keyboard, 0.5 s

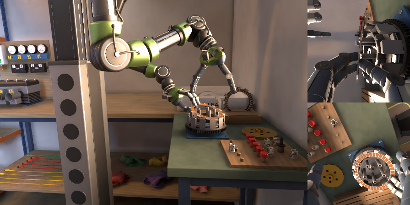R 208 124 802, -1 99 -11, -89 4 45, 126, tips 0 -75 146, 12 74 147, -12 74 147. L 168 206 928, 61 22 -76, -13 98 17, 0, tips 0 7 144, 12 -7 146, -12 -7 146. Base. Camera 1167, -1 20 98, 100 3 0

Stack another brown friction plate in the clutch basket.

L> a7 f5 w10 i13 j11 z7 thumb 0 22 9 index 0 -21 8 middle 0 -21 8
